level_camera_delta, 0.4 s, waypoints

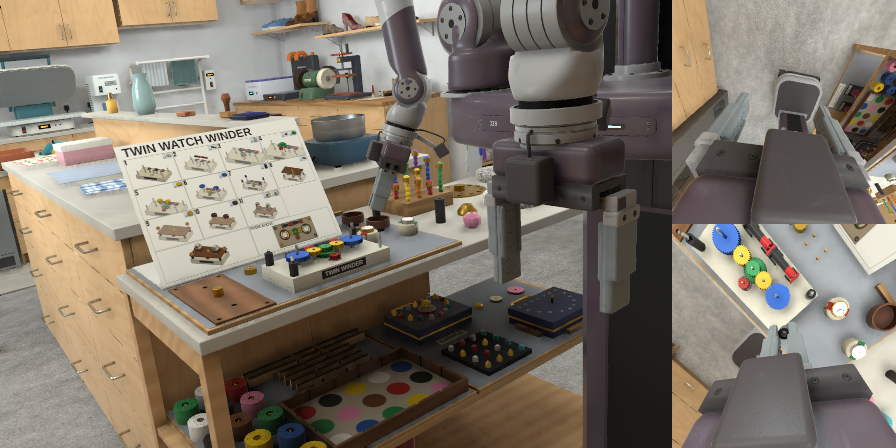R 52 280 1151, -37 93 -2, -5 0 100, 14. L 171 205 497, 0 100 0, -60 0 80, 94. Base. Camera 401, -3 26 96, 99 10 0

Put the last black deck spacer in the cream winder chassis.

R503516480500478500486 L500500501 B500500500
